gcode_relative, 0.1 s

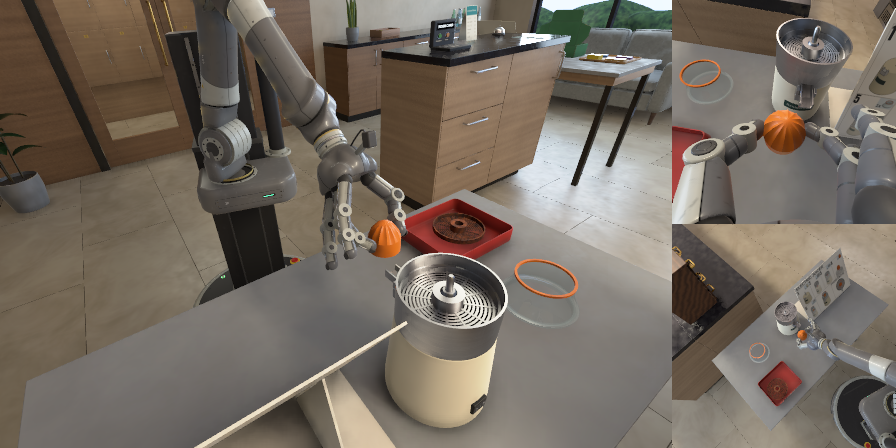R 635 260 183, 72 26 -64, 38 -92 5, 49, tips 0 -37 175, 30 96 176, 0 36 178, -30 102 173. Camera 1097 63 536, -81 20 -55, 27 96 -6

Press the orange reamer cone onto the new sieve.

G91 G1 X4.1 Y-0.1 Z11.6 A0.0 B0.0 C-0.3 S34.4
M100 (ring) 0.0 -1.4 0.7
